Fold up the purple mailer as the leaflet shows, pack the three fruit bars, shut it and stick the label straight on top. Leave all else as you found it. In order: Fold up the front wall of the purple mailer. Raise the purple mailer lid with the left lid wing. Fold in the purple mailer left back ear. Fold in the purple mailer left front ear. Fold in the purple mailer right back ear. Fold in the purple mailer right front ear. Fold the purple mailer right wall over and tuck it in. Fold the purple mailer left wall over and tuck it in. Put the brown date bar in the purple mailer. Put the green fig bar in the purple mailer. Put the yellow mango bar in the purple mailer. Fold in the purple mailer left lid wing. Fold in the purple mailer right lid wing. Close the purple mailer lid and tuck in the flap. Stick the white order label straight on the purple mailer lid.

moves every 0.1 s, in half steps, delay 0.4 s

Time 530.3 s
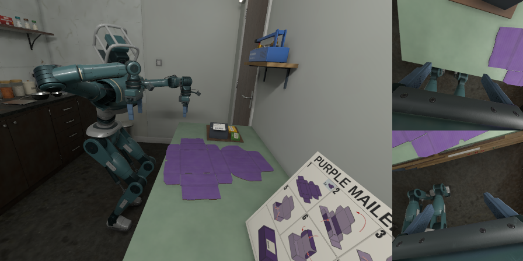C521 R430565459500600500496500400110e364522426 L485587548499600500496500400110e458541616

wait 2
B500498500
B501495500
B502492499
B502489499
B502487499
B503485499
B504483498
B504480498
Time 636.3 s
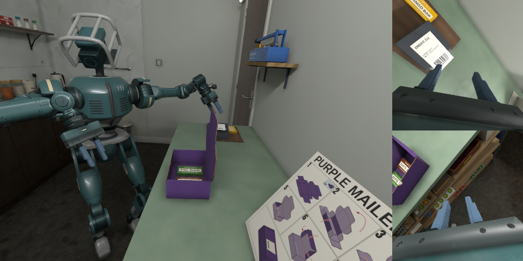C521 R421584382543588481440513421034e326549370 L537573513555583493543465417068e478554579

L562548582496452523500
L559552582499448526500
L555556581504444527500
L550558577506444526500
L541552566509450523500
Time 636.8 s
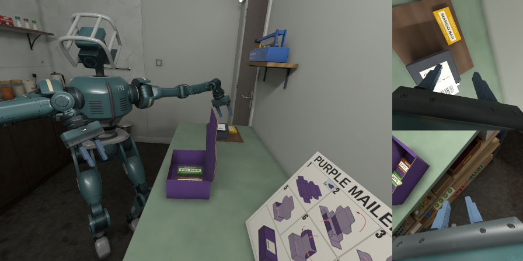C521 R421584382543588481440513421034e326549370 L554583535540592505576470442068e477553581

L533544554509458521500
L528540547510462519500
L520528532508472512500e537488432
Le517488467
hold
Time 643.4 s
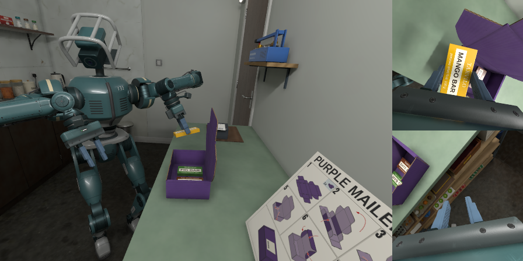C521 R421584382543588481440513421034e327549370 L492578438543590495528481406056e498524510

L524578457506514508500
L513582485
L506574500500502500500
L504558501
L502542501
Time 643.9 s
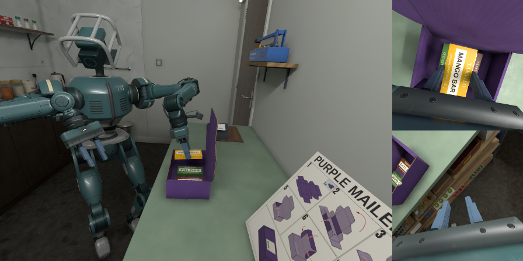C521 R421584382543588481440513421034e327549370 L496593414527596500503499400056e493534488

L502528501
hold
L500504500
hold
hold
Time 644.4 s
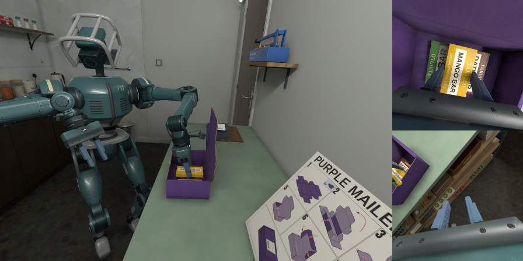C521 R421584382543588481440513421034e327549370 L498610412526597501500500400056e493543485

L500500500500500500512
hold
hold
hold
L500490500
L500474500
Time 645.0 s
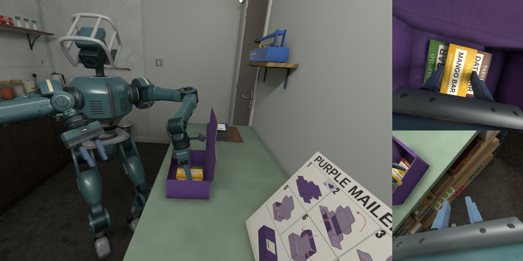C521 R421584382543588481440513421034e326549370 L498612412526597500500500400062e493544485

L500448500
L500424500
L495414512498494506500
L486416532493486515500
L476426556488478527500e527468573
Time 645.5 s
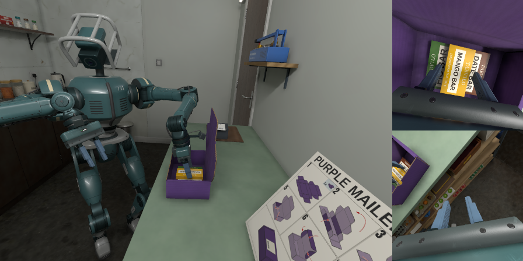C521 R421584382543588481440513421034e326549370 L498609412526597500500500400068e493542485

L468436575484472537500
L463442584485466542500
L462444588488464545500
L469456568492472538500
L483478535496486520500
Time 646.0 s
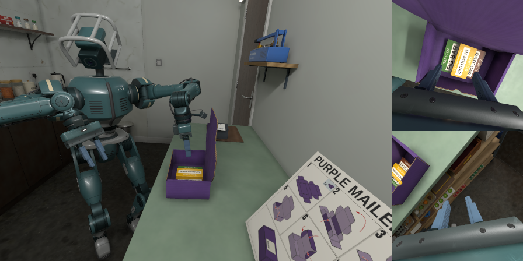C521 R421584382543588481440513421034e326549370 L494588420513599496512494401068e496533494

hold
hold
hold
hold
hold
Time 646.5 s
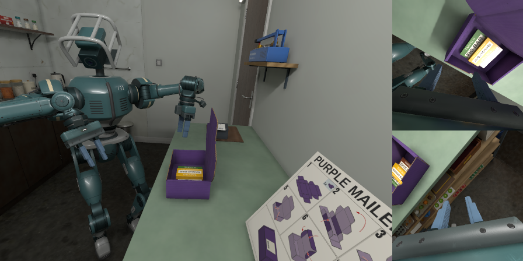C521 R421584382543588481440513421034e326549370 L487577435487598487536492407068e501534516

L501502498
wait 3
B500499501
B501496505
B503492511
L500500500 B505488517
B506485523
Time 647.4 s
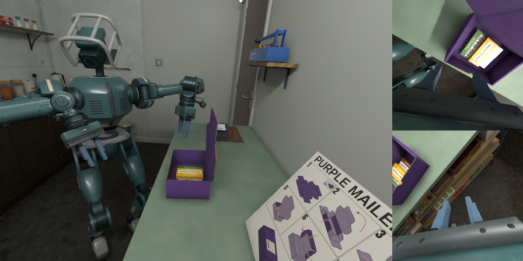C521 R421584382543588481440513421034e326549370 L487578435487598488536493407068e501534516

B508481529
B509478534
B510474539
B511471543
B513469547
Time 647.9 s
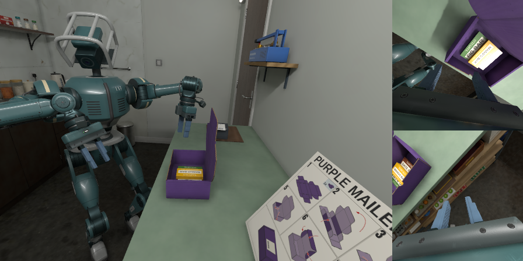C521 R425584379544588484445513418034e330549364 L488578437488598487541493409068e498534518

B514467550
B515465553
B516463556
B516462558
B516461558
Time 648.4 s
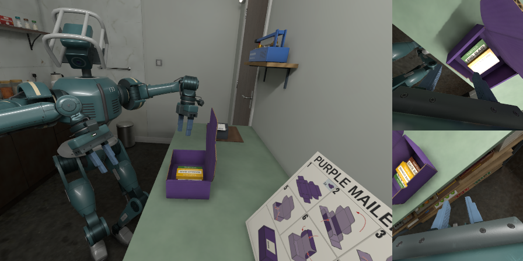C521 R435584374546588491458513410034e343549345 L489578440490598485554493416068e487534522

B517461559
B517461560
B516461559
B516462557
B516463555
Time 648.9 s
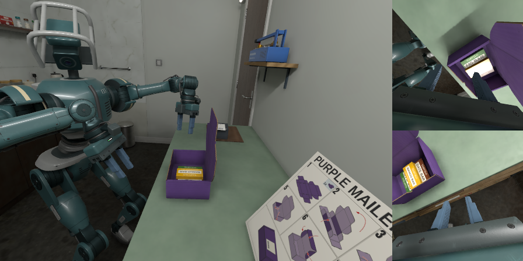C521 R450584369547588500477513403034e366549323 L489578445493598483570493429068e471534525

B515465553
B513467550
B512470546
B511472541
B510475537
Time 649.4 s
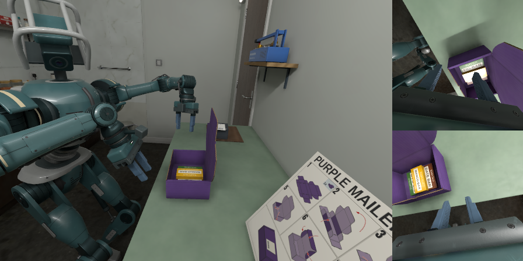C521 R467584368546588510498513401034e394549304 L489578450497598482583493445068e455534524

B509478533
B508482528
B506486522
B504490516
B502493510
